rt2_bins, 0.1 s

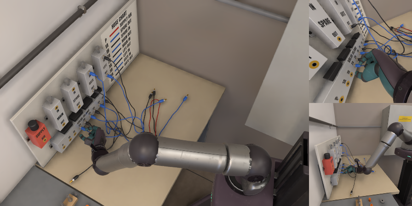R 738 -105 81, 88 -22 -43, -25 -97 -2, 12, tips 15 28 124, 15 66 125, 6 44 74, -10 41 67, -22 40 59. Base. Camera 244 507 1280, 16 -57 -80, -96 -27 0

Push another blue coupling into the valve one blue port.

0 128 137 128 129 134 141 224 128 128 128 128 128 128 128 128 128 128 128 127 128 128 128 128 128 128
